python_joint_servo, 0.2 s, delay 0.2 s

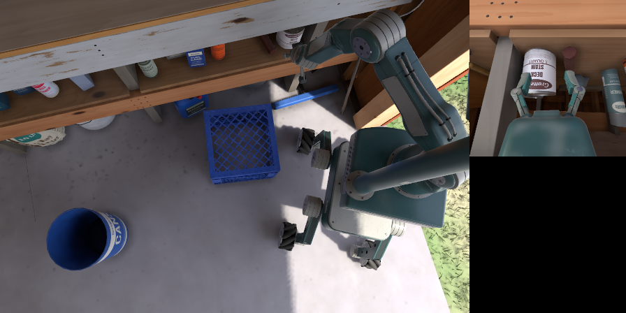R joints -49 66 96 51 -18 -32, 439 417 620, 49 20 -85, -46 89 -5, 53. Base. Camera -248 504 1851, 19 4 -98, 22 -98 1
arm.servo_j([-0.864, 1.157, 1.673, 0.899, -0.314, -0.566])
arm.gripper.move(0.053)
base.move(0.000, 0.000, 0.000)

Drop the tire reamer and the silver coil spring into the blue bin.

arm.servo_j([-0.950, 1.348, 1.374, 1.003, -0.427, -0.738])
